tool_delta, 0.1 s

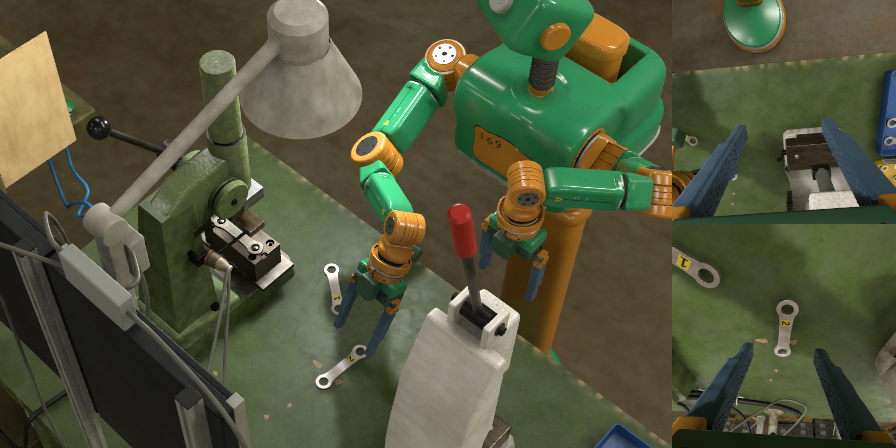R 24 1611 1024, -34 89 -32, 68 0 -73, 65. L 264 1449 1027, 0 100 0, 73 0 -69, 80. Camera 2582, 0 79 62, 100 1 0

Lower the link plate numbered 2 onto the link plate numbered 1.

R499500506500500500500 L500500500500500500500
